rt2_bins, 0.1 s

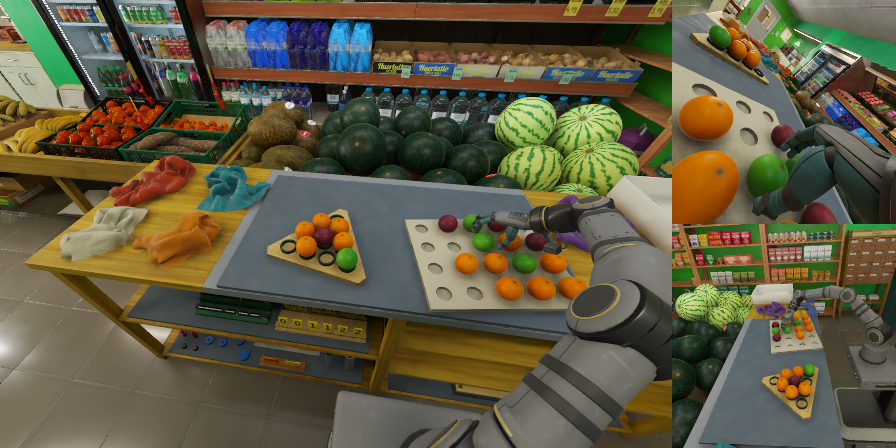R 560 -168 69, 13 17 -98, 60 77 21, 63, tips 13 1 105, 18 77 105, 3 78 105. Base. Camera 22 170 577, 72 10 -69, 14 -99 0

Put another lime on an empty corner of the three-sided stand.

0 128 128 127 128 128 128 81 128 129 128 128 127 128 128 127 128 128 128 128
